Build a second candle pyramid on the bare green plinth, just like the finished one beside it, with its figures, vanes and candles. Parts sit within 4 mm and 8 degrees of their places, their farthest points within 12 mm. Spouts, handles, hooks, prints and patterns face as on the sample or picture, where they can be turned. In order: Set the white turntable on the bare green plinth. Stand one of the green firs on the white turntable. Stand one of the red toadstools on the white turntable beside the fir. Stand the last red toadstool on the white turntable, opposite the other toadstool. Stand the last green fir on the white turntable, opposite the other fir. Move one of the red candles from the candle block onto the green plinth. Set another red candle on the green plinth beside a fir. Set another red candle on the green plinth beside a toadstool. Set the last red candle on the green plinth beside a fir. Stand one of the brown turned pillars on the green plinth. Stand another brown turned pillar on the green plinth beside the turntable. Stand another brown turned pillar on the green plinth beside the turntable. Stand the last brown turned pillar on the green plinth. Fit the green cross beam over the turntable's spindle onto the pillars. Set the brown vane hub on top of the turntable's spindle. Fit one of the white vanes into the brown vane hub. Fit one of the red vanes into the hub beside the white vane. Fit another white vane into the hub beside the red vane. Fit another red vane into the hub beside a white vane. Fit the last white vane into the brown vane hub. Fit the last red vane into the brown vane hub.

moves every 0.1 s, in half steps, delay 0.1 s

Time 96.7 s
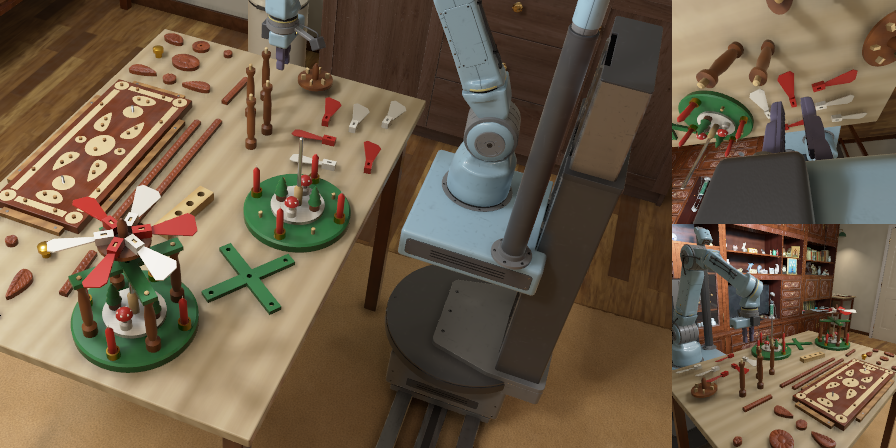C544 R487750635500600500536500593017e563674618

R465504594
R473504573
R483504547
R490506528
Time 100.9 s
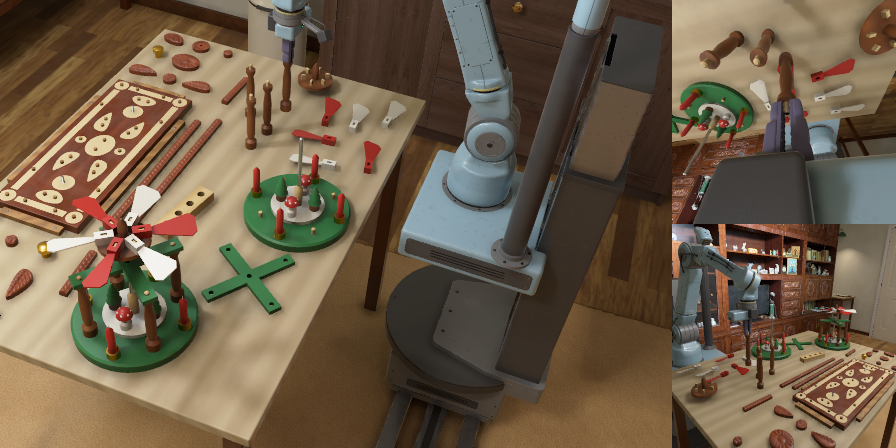C544 R492743627500600500536500593006e570670614

R523454391
R523454387
R524460389
R533468388
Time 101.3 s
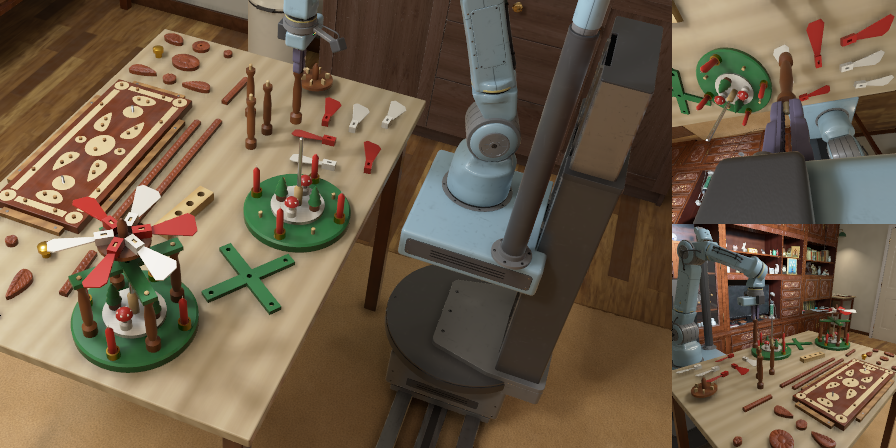C544 R498733603500600500536500593006e578667607

R543480390
R555502399
R561522410
R556544429
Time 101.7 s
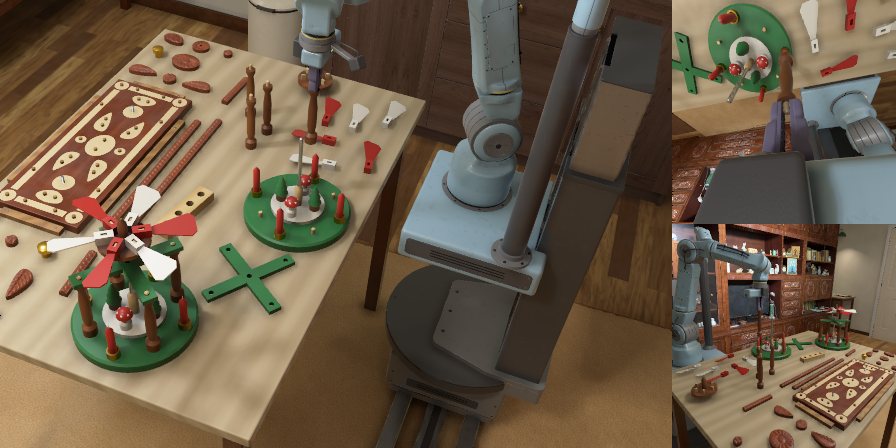C544 R507729579500600501536500593006e584666603

R547560447
R532566467
R520562482
R509548493
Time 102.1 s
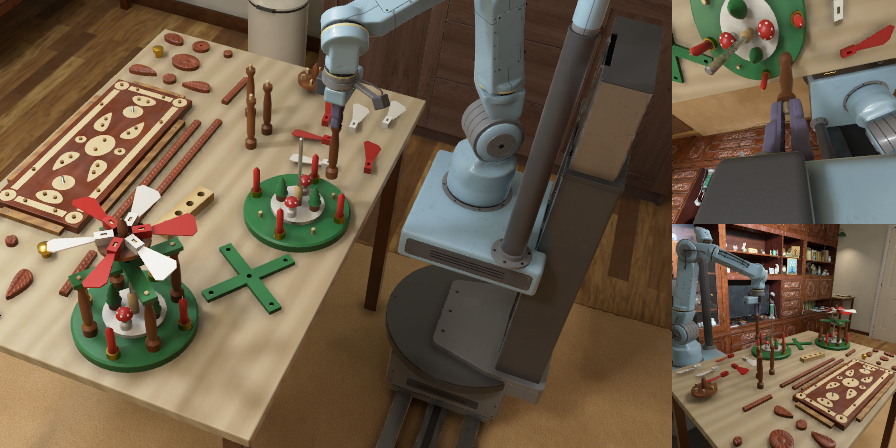C544 R518741567500600500536500593006e588665601

R503530497
R500514500
hold
hold
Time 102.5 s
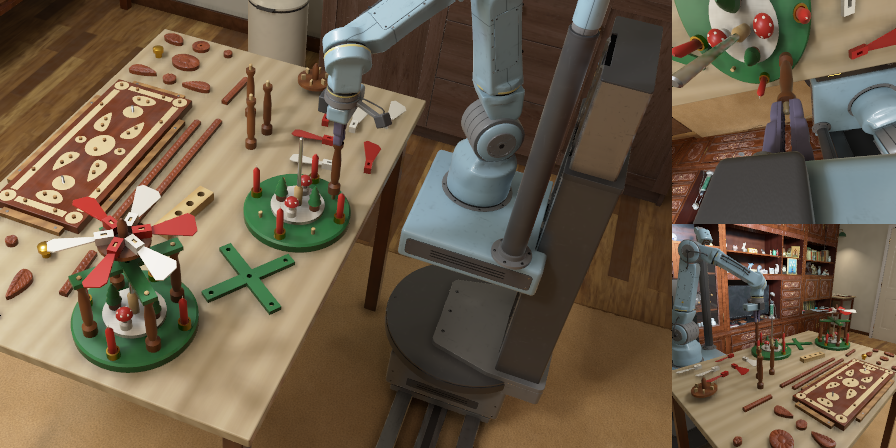C544 R519748566500600500536500593006e586666600

hold
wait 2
R500504500
R500508500
R500512500
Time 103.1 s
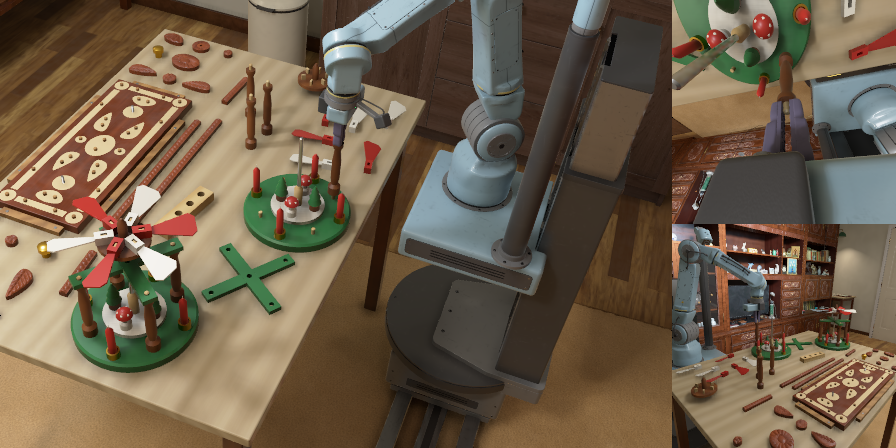C544 R519749566500600500536500593006e586666600

R500512500
R502510501
R500512500
R500514500
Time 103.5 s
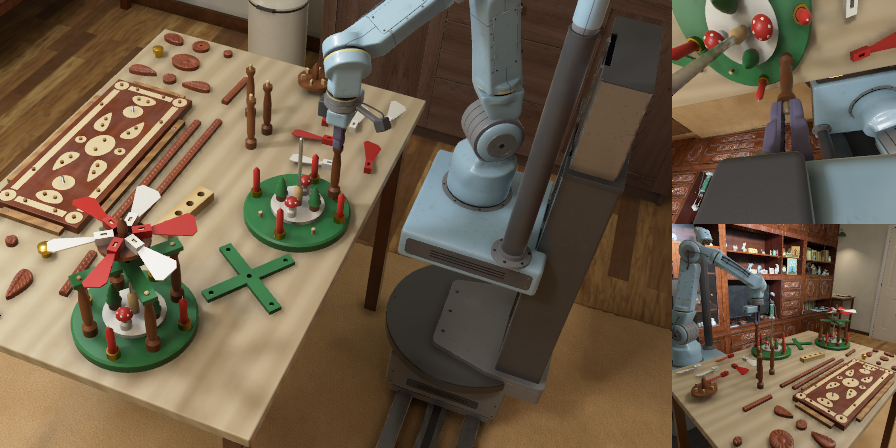C544 R519751566500600500536500593006e585666600

R500516500
R500518500
R500520500
R500522500
